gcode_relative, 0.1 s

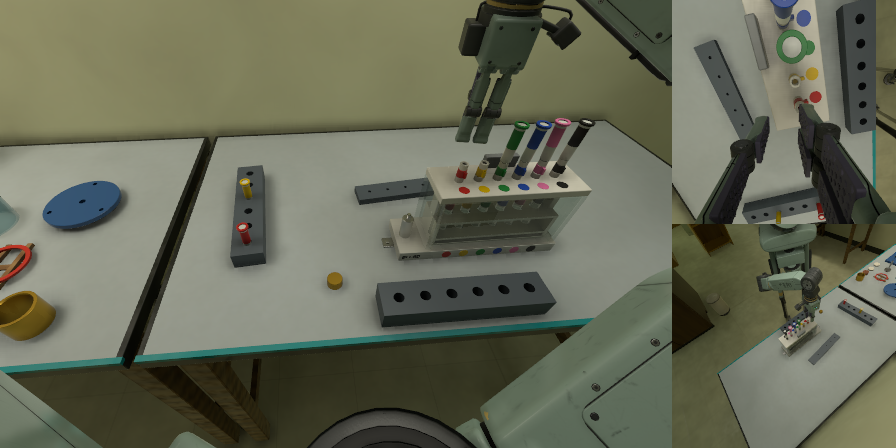R 715 40 247, 0 0 -100, -95 -31 0, 29. Base. Head 26 46. Camera 228 35 481, 62 30 -72, 44 -90 0

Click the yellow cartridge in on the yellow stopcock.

G91 G1 X-6.0 Y22.1 Z-4.5 A-0.1 B0.0 C0.7 S31.6
